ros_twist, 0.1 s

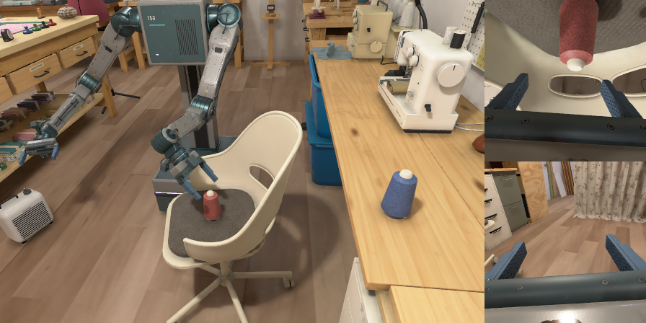R 574 -513 595, 91 41 -7, 41 -91 2, 110. L 720 230 610, 24 66 -71, -95 32 -2, 100. Camera 1533 484 1275, -82 -13 -56, -12 99 -4

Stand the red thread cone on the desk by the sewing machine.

right_twist: {linear: {x: 0.000, y: 0.000, z: 0.000}, angular: {x: 0.00, y: 0.00, z: 0.00}}
right_gripper: {position: 0.110}
left_twist: {linear: {x: 0.000, y: 0.000, z: 0.000}, angular: {x: 0.00, y: 0.00, z: 0.00}}
left_gripper: {position: 0.100}
